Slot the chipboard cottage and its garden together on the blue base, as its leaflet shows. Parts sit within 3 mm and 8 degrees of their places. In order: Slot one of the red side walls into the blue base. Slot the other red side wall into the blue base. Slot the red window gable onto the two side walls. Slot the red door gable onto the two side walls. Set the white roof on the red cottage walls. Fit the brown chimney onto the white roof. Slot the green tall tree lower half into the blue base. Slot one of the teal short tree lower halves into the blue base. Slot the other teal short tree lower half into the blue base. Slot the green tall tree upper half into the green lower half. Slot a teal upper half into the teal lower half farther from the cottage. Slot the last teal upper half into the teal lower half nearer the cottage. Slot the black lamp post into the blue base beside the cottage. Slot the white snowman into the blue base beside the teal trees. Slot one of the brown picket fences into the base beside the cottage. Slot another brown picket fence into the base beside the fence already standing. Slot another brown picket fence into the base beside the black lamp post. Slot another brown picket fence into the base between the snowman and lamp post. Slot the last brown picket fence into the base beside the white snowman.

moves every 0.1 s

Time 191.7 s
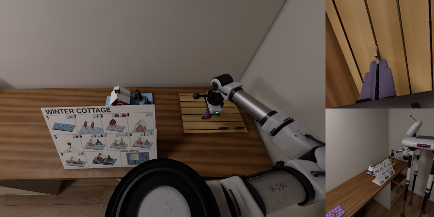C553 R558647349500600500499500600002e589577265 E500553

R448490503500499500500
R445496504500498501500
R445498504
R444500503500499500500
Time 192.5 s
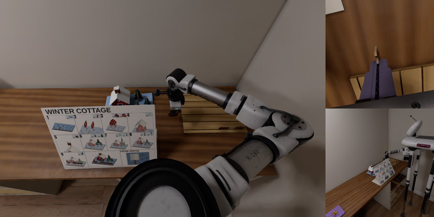C553 R516645352500600500495500600002e579579292 E500553

R445502504500499500500
R445502504500498500500
R445502503
R444502503500499501500
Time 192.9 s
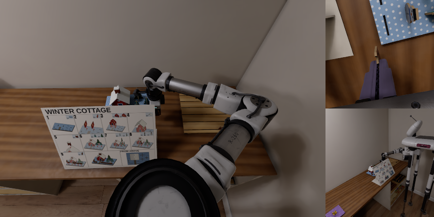C553 R490646354501600500494500600002e566580308 E500553

R444503503500498501500
R445504504e461509531
R447505504
R453506503501499500500
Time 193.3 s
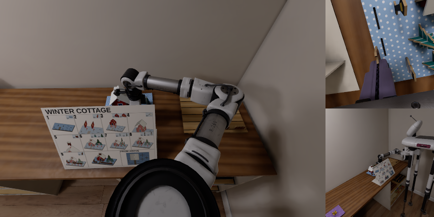C553 R470648356500600499492501600002e550583322 E500553

R461507502
R472508501
R482508501500499501500
R491505501
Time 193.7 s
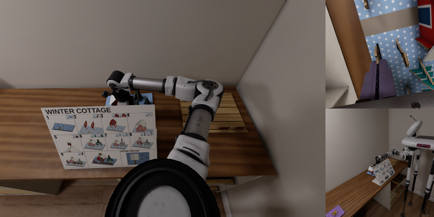C553 R454651356500600500490500600002e539584328 E500553

hold
hold
hold
R501502499
R501505499500501500500
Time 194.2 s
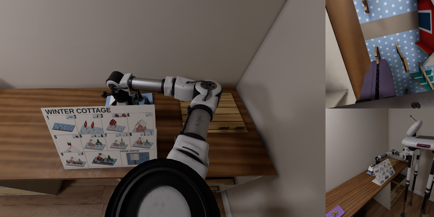C553 R454652357500600500490500600002e539585328 E500553

R501508499
R501510500
R500510500500500499500
R500509500
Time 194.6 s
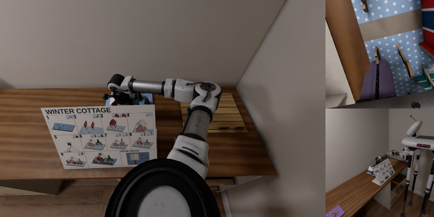C553 R454655356500600500491500600002e538586328 E500553

hold
R500502500
hold
hold
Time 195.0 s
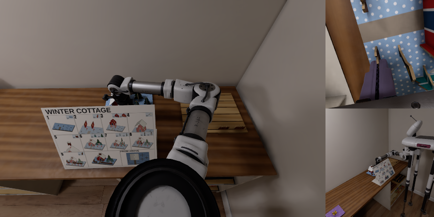C553 R454656357500600500491500600002e538587328 E500553

R500501500500500500516
R500500500
hold
hold
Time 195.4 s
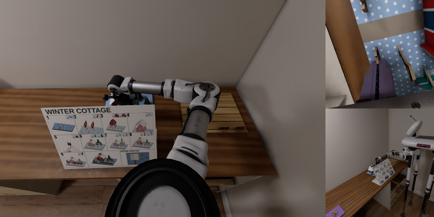C553 R454656356500600500491500600002e538587328 E500553

hold
hold
hold
hold
R500486500
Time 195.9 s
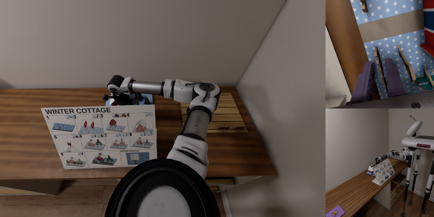C553 R454656356500600500491500600018e538587328 E500553

R501472500
R501459500
R505455500e507479499
R519462497e519483492
